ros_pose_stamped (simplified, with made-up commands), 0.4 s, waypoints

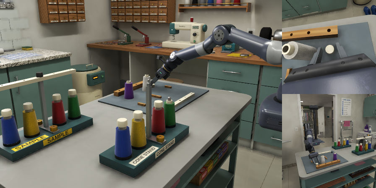R 850 -118 839, 66 15 -73, 22 -98 0, 48. Base. Camera -32 1207 1274, 56 -77 -31, -81 -59 -1
pose: {position: {x: 0.8505, y: -0.1178, z: 0.8393}, orientation: {x: -0.926, y: -0.104, z: -0.362, w: 0.041}}
gripper: {position: 0.0477}
base: {forward: 0.0000, left: 0.0000, turn_left: 0.000}

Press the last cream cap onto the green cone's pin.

pose: {position: {x: 0.8502, y: -0.1181, z: 0.8275}, orientation: {x: -0.925, y: -0.105, z: -0.364, w: 0.039}}
base: {forward: 0.0005, left: 0.0004, turn_left: 0.000}
